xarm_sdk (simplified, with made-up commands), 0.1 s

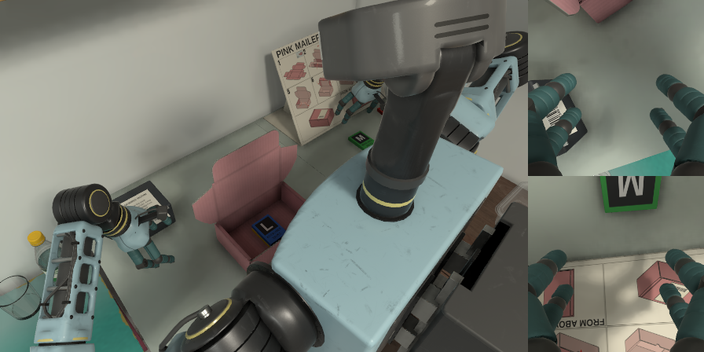R 424 -580 926, 31 -7 -95, 23 97 1, 88, tips 19 -52 131, 19 52 131, -19 52 131, -19 -52 131. L 427 146 968, -4 -44 -90, -80 55 -23, 70, tips 19 43 131, 19 -43 131, -19 -43 131, -19 43 131. Base. Camera -49 311 1639, 49 -49 -72, -72 -70 -1
right.set_servo_cartesian([423.8, -579.8, 925.7, 179.5, 18.6, 166.4])
right.set_gripper_position(666)
right.move_thumb(18.9, -51.6, 131.2)
right.move_index(18.6, 52.1, 131.5)
right.move_middle(-18.6, 52.2, 131.4)
right.move_ring(-18.6, -51.7, 131.0)
left.set_servo_cartesian([426.9, 146.4, 968.3, -165.7, -21.9, -129.8])
left.set_gripper_position(535)
left.move_thumb(18.5, 43.3, 130.9)
left.move_index(18.6, -43.2, 131.2)
left.move_middle(-18.6, -42.8, 131.1)
left.move_ring(-18.6, 42.7, 131.3)
base.move(0.0, 0.0, 0.0)

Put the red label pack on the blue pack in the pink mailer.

right.set_servo_cartesian([406.1, -667.7, 924.6, 179.8, 18.9, 165.6])
right.set_gripper_position(669)
right.move_thumb(18.9, -51.4, 131.1)
right.move_index(18.6, 51.9, 131.7)
right.move_middle(-18.6, 52.0, 131.5)
right.move_ring(-18.6, -52.0, 131.0)
left.set_servo_cartesian([427.1, 146.4, 968.2, -165.8, -21.9, -129.7])
left.set_gripper_position(533)
left.move_thumb(18.5, 43.5, 130.8)
left.move_index(18.6, -42.9, 131.2)
left.move_middle(-18.6, -43.1, 131.1)
left.move_ring(-18.6, 43.0, 131.3)
base.move(-0.1, 0.1, 0.0)
